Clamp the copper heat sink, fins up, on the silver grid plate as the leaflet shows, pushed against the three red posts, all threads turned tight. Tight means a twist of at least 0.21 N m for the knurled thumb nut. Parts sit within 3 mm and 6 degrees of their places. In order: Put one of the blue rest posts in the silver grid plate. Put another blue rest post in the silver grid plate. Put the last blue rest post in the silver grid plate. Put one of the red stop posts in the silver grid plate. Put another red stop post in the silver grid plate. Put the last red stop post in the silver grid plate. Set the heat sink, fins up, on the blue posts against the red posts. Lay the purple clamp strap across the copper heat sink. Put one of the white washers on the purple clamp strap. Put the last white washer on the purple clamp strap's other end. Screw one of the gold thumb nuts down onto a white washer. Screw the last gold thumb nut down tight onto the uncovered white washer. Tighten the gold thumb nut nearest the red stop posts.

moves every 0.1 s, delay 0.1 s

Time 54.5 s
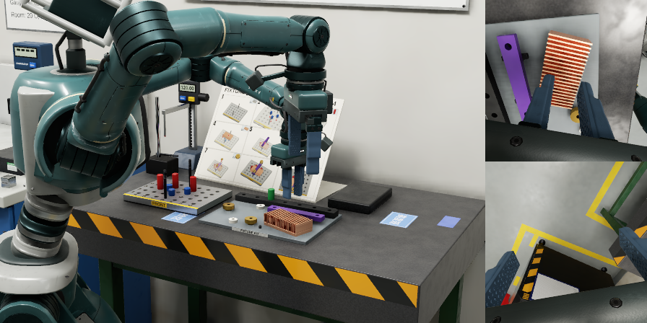C517 R524593555499600500483500599110e464535510 L532648672499600500424500435027e475573717

hold
hold
L498506504500500500540
L496513506500501500540
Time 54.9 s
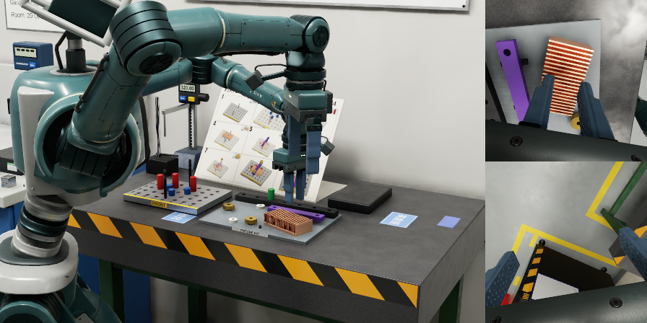C517 R524593555499600500483500599110e464535510 L532650672500600500425500434027e475574716

L495516507499501500540
L495515506499500500533
L495514506500500500500
L495514506
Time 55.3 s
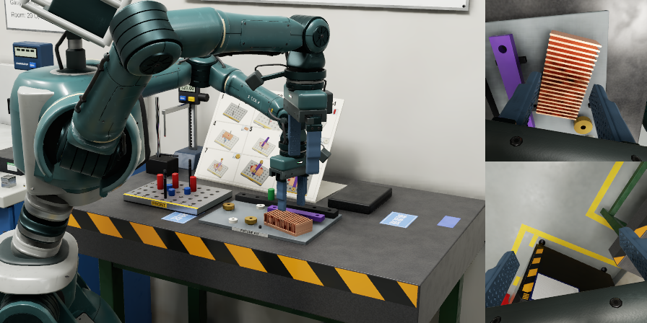C517 R524593555499600500483500599110e464535510 L530655674500600500424500434059e474577719

L497514504
L499513501
L500511500
L500510500
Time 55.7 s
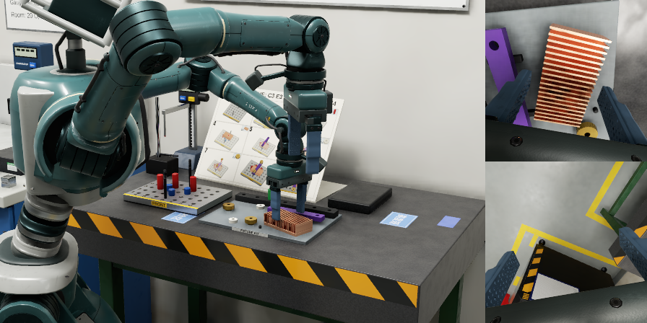C517 R524593555499600500483500599110e464535510 L529661676500600500424500435074e474580719

L500509500
L500507500
L500504500
hold
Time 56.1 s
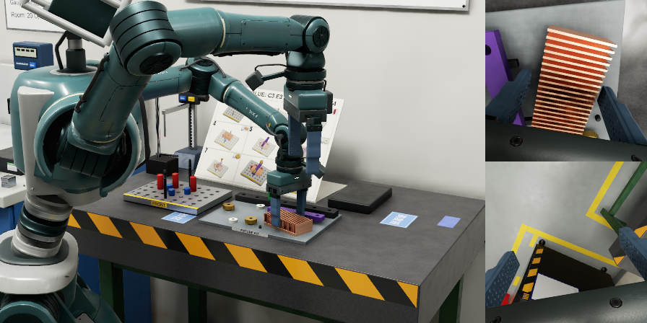C517 R524593555499600500483500599110e464535510 L529665676500600500424500435074e474582719

hold
L500500500500500500460
L500500500500500500460
L500500500500500500460
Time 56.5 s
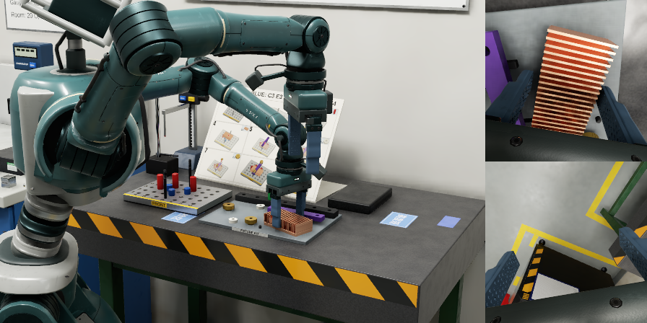C517 R524593555499600500483500599110e464535510 L529666676500600500424500435066e474582719

L500500500500500500460
L501500501500500500490
L501500501500500500490
L500498501500500500490
L499487502
L496474504500499500500
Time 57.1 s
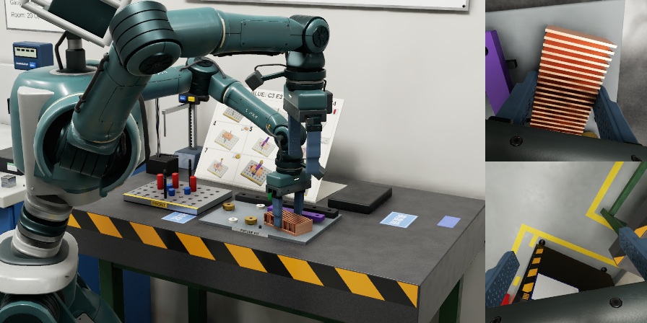C517 R524593555499600500483500599110e464535510 L529666676500600500424500435058e474582719

L486463512500497500500
L474463520500496499500
L465469528500495499500
L461478532500495500500e458488531
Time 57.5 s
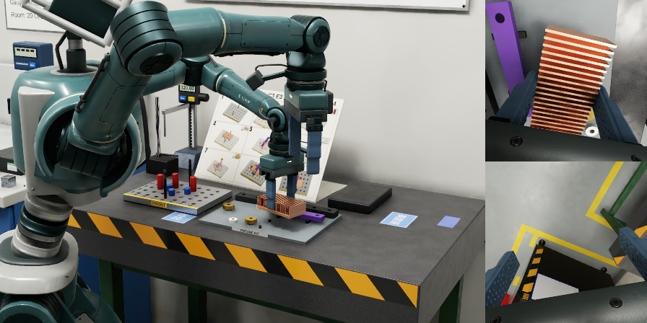C517 R524593555499600500483500599110e464535510 L523654681500600500427500432058e467576726

L459486533500495501500e455493529
L458491532500494500500e452499527
L457493533500494500500
L457493534501495500500
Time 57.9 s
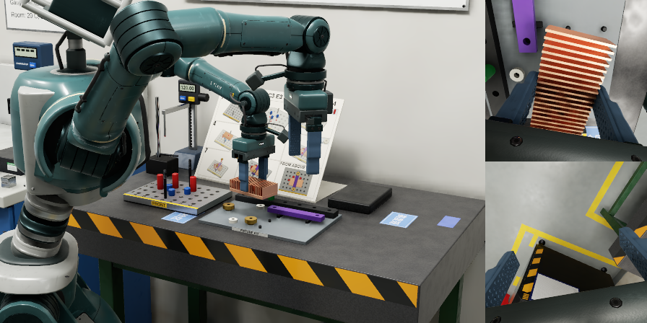C517 R524593555499600500483500599110e464535510 L506648695500600500432500426058e448573739

L458493533500495500500
L458494533500495500500
L458494533500495501500
L458494533500495501500
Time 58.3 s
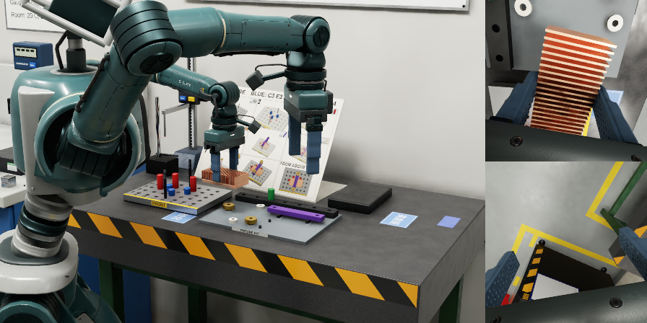C517 R524593555499600500483500599110e464535510 L488646710501600500438500421058e424579748

L458494534501495500500
L458495534501495500500
L459496533500495500500e446530486
L462499531500495500500e453528483
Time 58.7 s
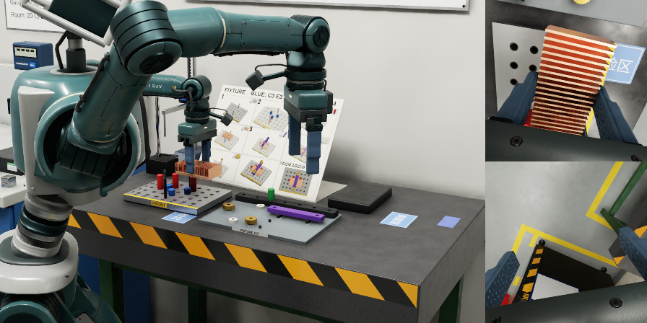C517 R524593555499600500483500599110e464535510 L470645724500600500444500417058e398591747

L472507522e468521485
L484513513501498501500
L493510506
L498502502500500500500
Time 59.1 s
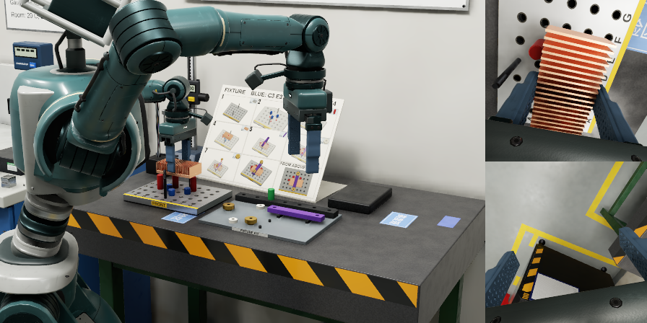C517 R524593555500600500483500599110e464535510 L458649734500600500449500414058e383599741

L500497500
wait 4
L500497499
hold
hold
